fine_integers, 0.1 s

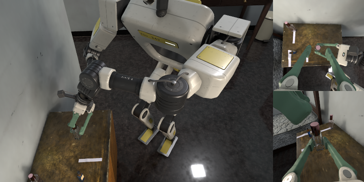R 617 -187 140, 84 34 -42, 37 -93 -1, 31. L 616 -170 261, 21 -40 -89, -88 -47 0, 56. Camera 927 402 1030, -58 -40 -71, -57 82 0
61677,-18669,13996,-24416,-4652,-15542,3051,61551,-17011,26133,24302,-14648,5818,5586

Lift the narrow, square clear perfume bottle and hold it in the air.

61673,-18679,14016,-24411,-4655,-15547,2103,61778,-17342,24334,24300,-14641,5817,5586
